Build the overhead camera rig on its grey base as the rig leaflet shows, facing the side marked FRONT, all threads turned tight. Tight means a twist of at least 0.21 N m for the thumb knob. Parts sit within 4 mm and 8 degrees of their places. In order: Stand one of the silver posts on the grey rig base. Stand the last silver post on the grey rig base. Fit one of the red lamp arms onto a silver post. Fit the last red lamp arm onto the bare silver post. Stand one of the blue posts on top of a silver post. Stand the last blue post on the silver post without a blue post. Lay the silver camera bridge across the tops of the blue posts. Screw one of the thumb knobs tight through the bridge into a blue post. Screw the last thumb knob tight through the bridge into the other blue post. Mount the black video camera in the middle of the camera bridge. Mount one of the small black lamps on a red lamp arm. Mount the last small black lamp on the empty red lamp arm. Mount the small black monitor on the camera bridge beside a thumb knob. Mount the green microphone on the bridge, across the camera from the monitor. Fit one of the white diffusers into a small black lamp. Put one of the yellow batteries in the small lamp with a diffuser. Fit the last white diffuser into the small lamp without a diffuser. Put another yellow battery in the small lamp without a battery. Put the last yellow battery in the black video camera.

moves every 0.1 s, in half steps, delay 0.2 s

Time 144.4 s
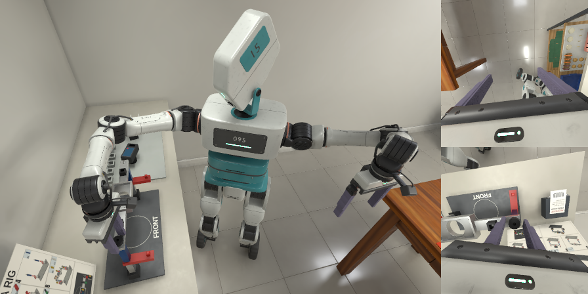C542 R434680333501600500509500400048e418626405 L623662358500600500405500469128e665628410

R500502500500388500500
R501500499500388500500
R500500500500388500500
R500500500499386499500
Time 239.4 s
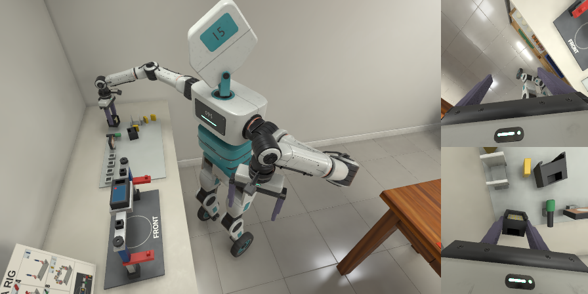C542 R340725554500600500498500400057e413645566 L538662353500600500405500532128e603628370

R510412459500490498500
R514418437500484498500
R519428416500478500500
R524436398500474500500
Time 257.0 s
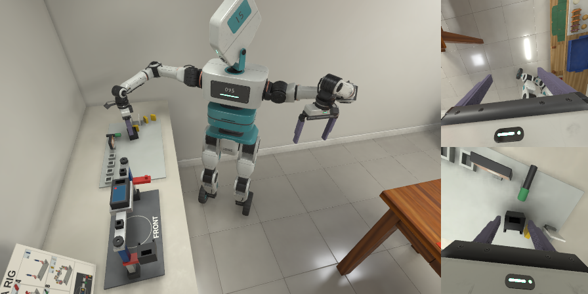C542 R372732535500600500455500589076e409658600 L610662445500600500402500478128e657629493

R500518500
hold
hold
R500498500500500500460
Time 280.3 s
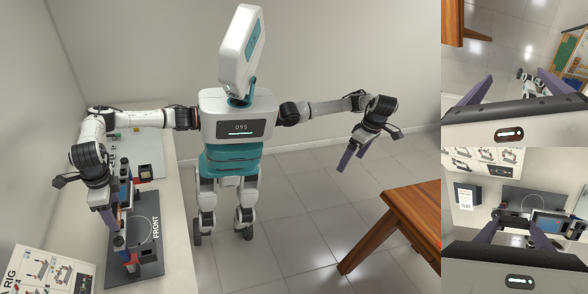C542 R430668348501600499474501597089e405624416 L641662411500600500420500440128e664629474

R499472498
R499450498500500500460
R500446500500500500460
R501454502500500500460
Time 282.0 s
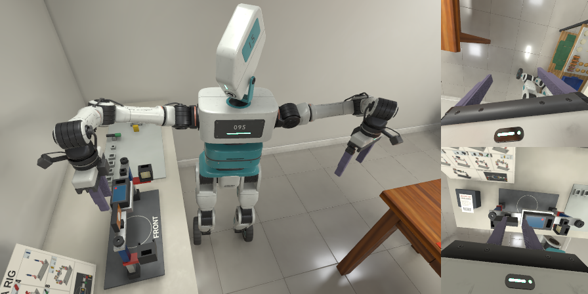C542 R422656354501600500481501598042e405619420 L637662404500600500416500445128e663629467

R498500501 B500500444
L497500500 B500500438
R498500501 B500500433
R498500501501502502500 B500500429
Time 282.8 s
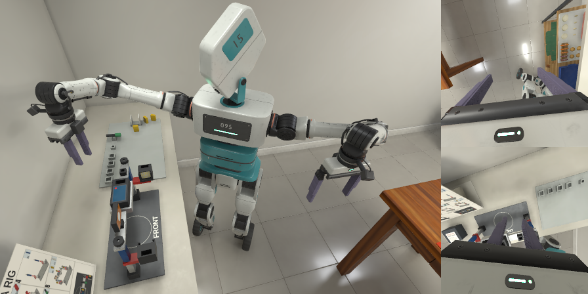C542 R384656403500600500520500598042e393619467 L602662368500600500402500481128e651628418

B500500420
B500500422
B500500425
B500500428
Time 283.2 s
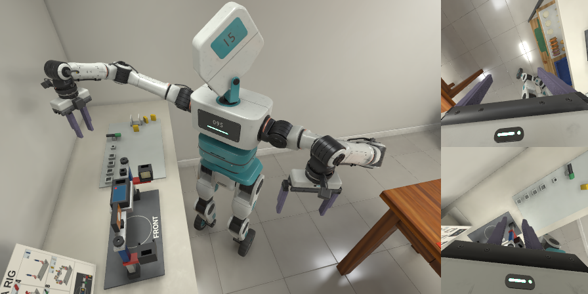C542 R371656440500600499543500590042e396619500 L573662353500600500400500506128e634628389

B500500431
B500500436
B500500442
B500500449
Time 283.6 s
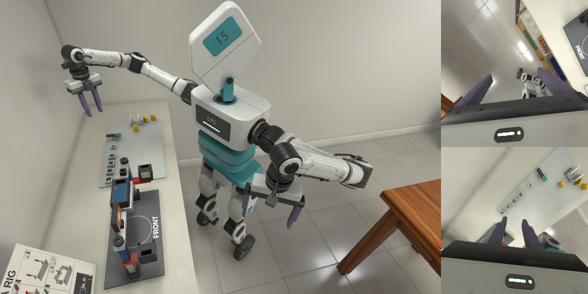C542 R367656475500600499562500578042e405619529 L545662346500600500404500527128e612628367

R500500498 B500500456
B500500464
L502500500 B500500472
R500500498 B500500480
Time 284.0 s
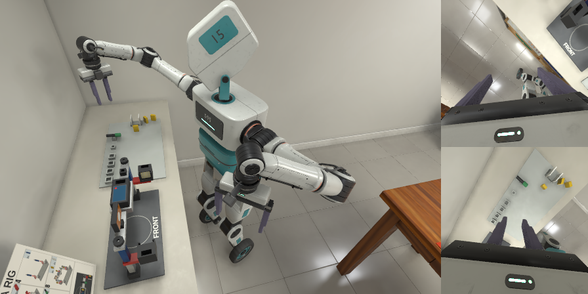C542 R369656499500600499573500568042e415619548 L525662344500600500409500542128e593628355

B500500488
R500500498500498500500e502492500 L502500498
R500500498
hold
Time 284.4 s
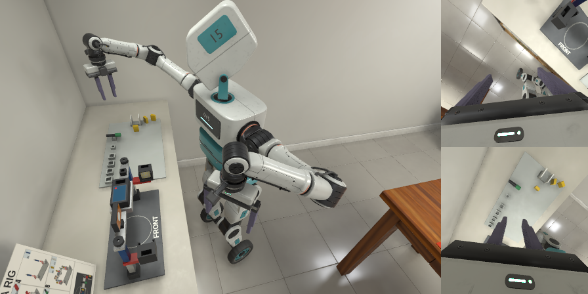C542 R370656508500600499577500564042e420619555 L518662345500600500411500546128e585628351

hold
hold
R496512504500510500500
R490526510500524500500
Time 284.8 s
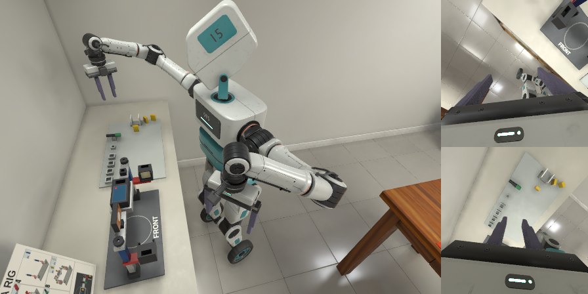C542 R370656507500600499576500565042e420618555 L519662344500600500411500546128e586629351

R482548516500542498500
R474568523500560500500
R469586529500576500500
R465598533500588500500
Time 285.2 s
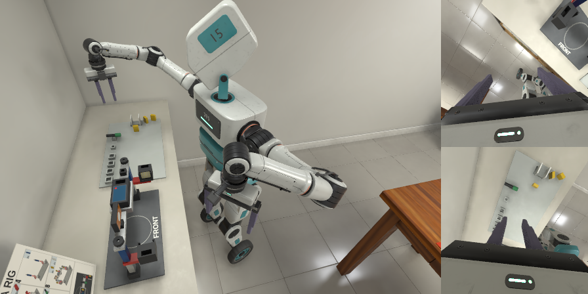C542 R368664510501600499590500544042e420621557 L519662344500600500411500546128e586629351

R461602535500592500500e498530512
R461604535500594502500e498522508
R461604535500594502500
R463602533500594502500
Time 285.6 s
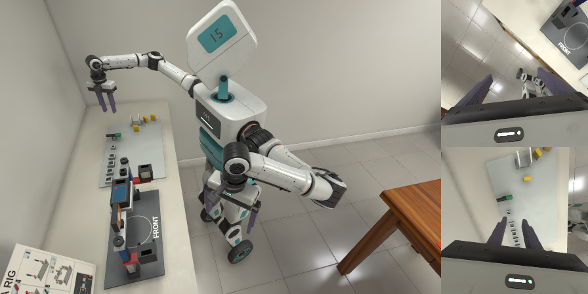C542 R359686517501600500598499479042e420628560 L519662344500600500411500546128e586629351

R463600533500592502500
R463596531500586502500
R469580527500572500500
R476560519500556502500
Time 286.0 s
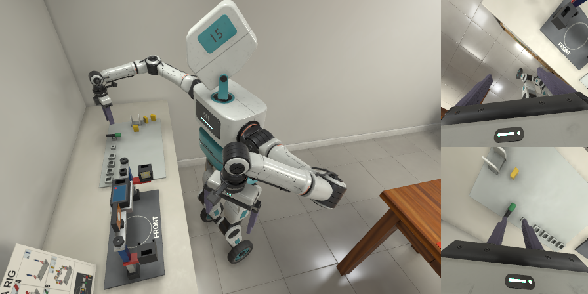C542 R351709525500600500560500420042e418634559 L519662344500600500411500546128e586629351

R486544510500536502500
R492532506500518502500
R496520502
R500512500
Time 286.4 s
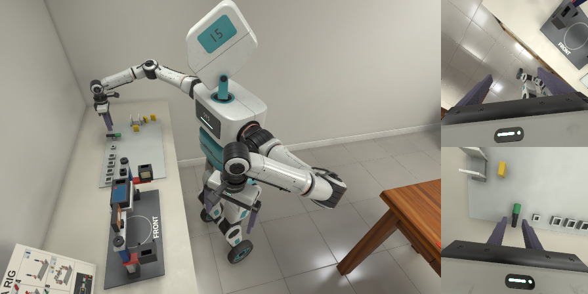C542 R347722528500600500526500404042e415638555 L519662344500600500411500546128e586629351

R500508500
hold
R500502500
hold
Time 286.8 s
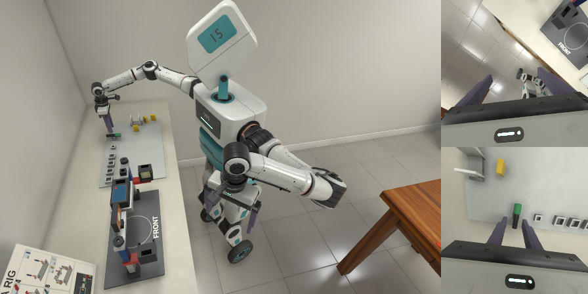C542 R347724529500600500525500403042e415639555 L519662344500600500411500546128e586629351

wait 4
R498500498
hold
hold
hold
R504518496
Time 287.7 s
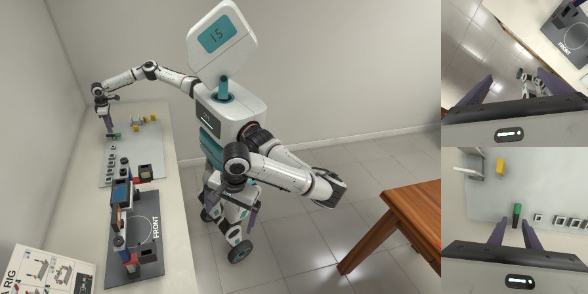C542 R346725528500600500525500403042e415639555 L519662344500600500411500546128e586629351

R506536492500502498500
R504546494
R502546496500500500500
R500538500
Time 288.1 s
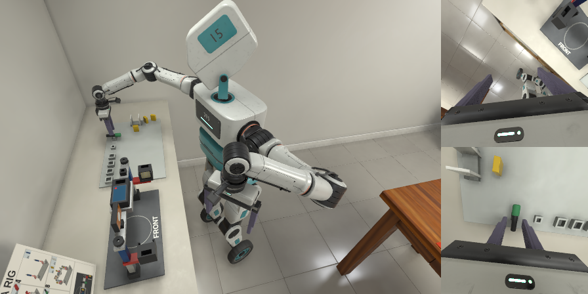C542 R347730527501600500525500403042e414641554 L519662344500600500411500546128e586629351

R500528500
R500514500
hold
hold
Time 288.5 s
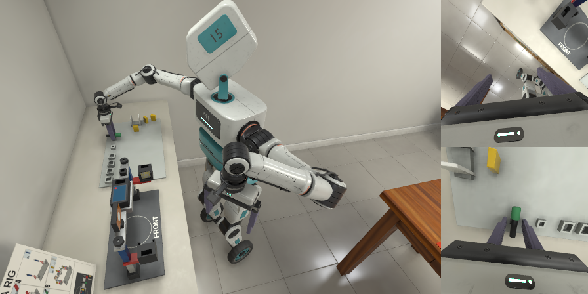C542 R347738527501600500525500403042e413644552 L519662344500600500411500546128e586629351

R500500500500500500460
R500500500500500500460
R500500500500500500460
hold
R500500500500500500468
hold
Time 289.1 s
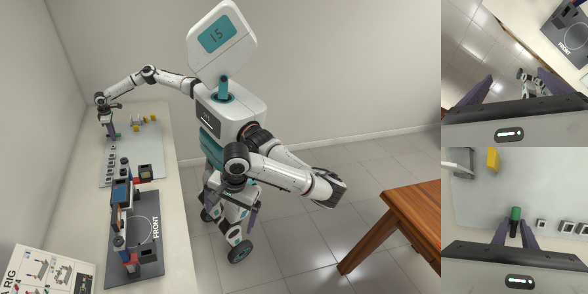C542 R347738527500600500525500403021e413644552 L519662344500600500411500546128e586629351

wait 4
R500478498
R500452498
R498428500
R500412500
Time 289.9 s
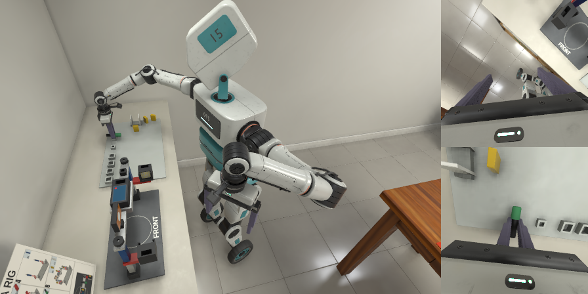C542 R347736527501600500525500403017e413643553 L519662344500600500411500546128e586629351

R504406496
R506408490
R515412470
R529420447
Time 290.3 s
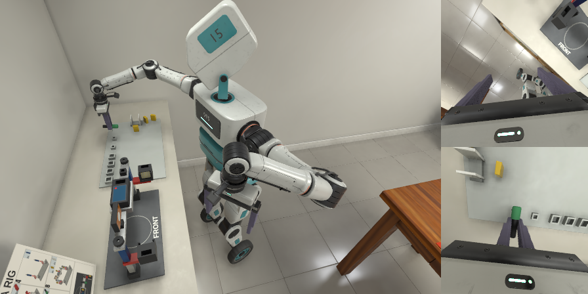C542 R347718527500600500525500403017e416638556 L519662344500600500411500546128e586629351

R542436423502500498500
R552452405
R556460395500500496500e491470470
R558462393
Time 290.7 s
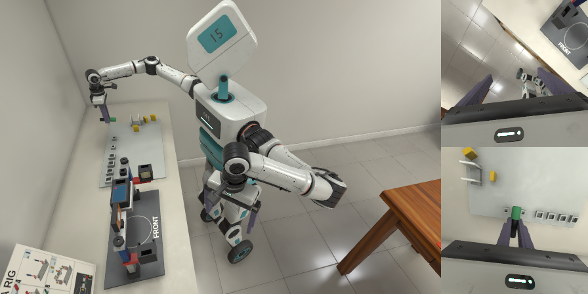C542 R353700516500600500525500403017e416632556 L519662344500600500411500546128e586629351

R558462393500500496500
R560462393
R558464395
R558464395498500498500e489468438
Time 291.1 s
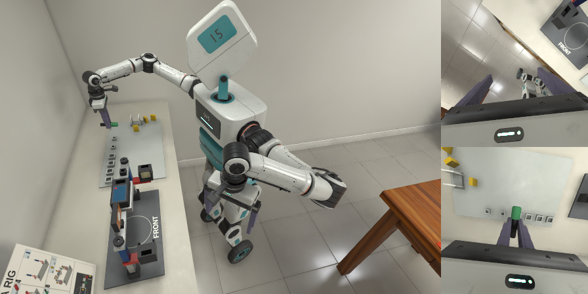C542 R366691492502600501525501403017e414626548 L519662344500600500411500546128e585629351

R558462395500500496500e492464430
R558462393e494468422
R558464393e498472420
R558464395498500498500e504474416
